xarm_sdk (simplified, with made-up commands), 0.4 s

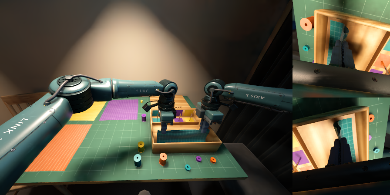R 435 -277 886, -14 -1 -99, -99 -4 14, 2. L 432 -88 885, -15 0 -99, 99 -2 -15, 2. Base. Head -1 31. Camera 119 -1 1257, 86 -1 -52, -2 -100 0
right.set_servo_cartesian([434.6, -276.9, 886.1, 172.1, 0.0, -87.7])
right.set_gripper_position(16)
left.set_servo_cartesian([432.3, -87.6, 885.4, -171.6, 0.0, 88.8])
left.set_gripper_position(17)
base.move(0.0, 0.0, 0.0)
head.move(-0.9, 31.0)

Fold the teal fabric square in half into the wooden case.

right.set_servo_cartesian([461.6, -276.3, 861.0, 166.4, -0.2, -89.1])
right.set_gripper_position(0)
left.set_servo_cartesian([459.4, -87.8, 861.0, -165.9, 0.1, 90.0])
left.set_gripper_position(22)
base.move(0.0, 0.1, 0.0)
